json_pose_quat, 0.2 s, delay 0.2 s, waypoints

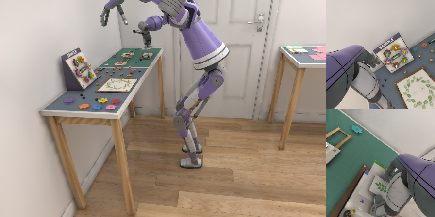R 409 -366 873, 0 0 -100, -2 -100 0, 22, tips 17 21 106, 17 72 108, 7 45 63, -10 43 56. L 399 325 1180, 0 0 -100, -100 0 0, 96, tips 15 12 123, 21 -106 124, 4 -106 125, -13 -107 122. Base. Camera -70 1551 1346, 17 -86 -48, -99 -16 -5
{"right": {"position": [0.409, -0.366, 0.873], "rotation": [0.000, 1.000, -0.011, 0.000], "gripper": 0.022, "thumb": [0.017, 0.021, 0.106], "index": [0.017, 0.072, 0.108], "middle": [0.007, 0.045, 0.063], "ring": [-0.010, 0.043, 0.056]}, "left": {"position": [0.399, 0.325, 1.180], "rotation": [0.000, 0.707, -0.707, 0.000], "gripper": 0.096, "thumb": [0.015, 0.012, 0.123], "index": [0.021, -0.106, 0.124], "middle": [0.004, -0.106, 0.125], "ring": [-0.013, -0.107, 0.122]}, "base": [0.000, 0.000, 0.000]}

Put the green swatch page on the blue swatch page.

{"right": {"position": [0.411, -0.361, 0.871], "rotation": [0.000, 1.000, -0.010, -0.001], "gripper": 0.007, "thumb": [0.017, 0.028, 0.105], "index": [0.018, 0.066, 0.106]}, "left": {"position": [0.398, 0.325, 1.179]}}
